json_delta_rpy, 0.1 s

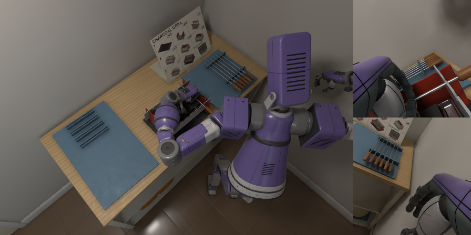R 321 -287 252, 0 0 -100, 82 57 0, 28, tips 15 25 124, 23 69 125, 6 68 125, -10 40 66. L 270 343 117, 24 -32 -92, -72 57 -39, 0, tips 18 -38 106, 20 -52 108, 7 -45 63, -10 -42 56. Base. Camera -434 389 1222, 46 4 -89, 11 -99 1

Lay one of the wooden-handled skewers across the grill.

{"left": {"thumb": {"thumb_x": 0.1, "thumb_y": 3.0, "thumb_z": 1.0}, "index": {"index_x": 0.2, "index_y": -4.0, "index_z": 1.9}}}
